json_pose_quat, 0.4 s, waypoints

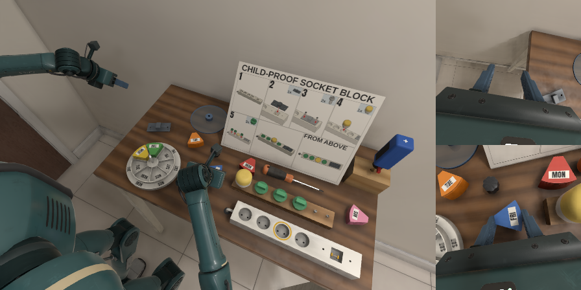R 474 -130 27, 55 15 -82, 28 -96 1, 50. L 522 363 125, 59 8 -80, 14 -99 1, 54. Base. Camera 202 -364 692, 45 35 -82, 60 -80 -1
{"right": {"position": [0.474, -0.130, 0.027], "rotation": [0.039, -0.944, -0.136, -0.297], "gripper": 0.050}, "left": {"position": [0.522, 0.363, 0.125], "rotation": [0.019, -0.947, -0.070, -0.312], "gripper": 0.054}, "base": [0.000, 0.000, 0.000]}

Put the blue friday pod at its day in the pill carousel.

{"right": {"position": [0.461, -0.075, 0.064], "rotation": [0.085, -0.910, -0.285, -0.288], "gripper": 0.048}}
